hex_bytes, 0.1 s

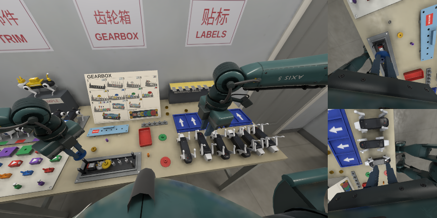R 157 331 253, 0 100 0, 22 0 -98, 21. L -324 397 195, 2 100 -1, 39 0 92, 13. Base. Head -8 42. Camera 534, 0 67 74, 100 0 0

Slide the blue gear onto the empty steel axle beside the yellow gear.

800800800800800800CE271583588F7E87BB6A2FFF800800800800800
